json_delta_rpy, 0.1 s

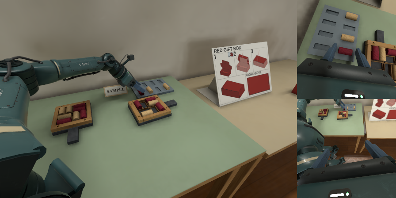R 249 -283 1215, 35 70 -62, 92 -37 10, 110. L 594 438 897, 58 -38 -72, -55 -84 0, 58. Base. Head 34 34. Camera 102 50 1246, 68 47 -56, 57 -82 0

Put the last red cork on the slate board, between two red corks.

{"left": {"position": {"x": 0.4, "y": 0.0, "z": -2.0}}}
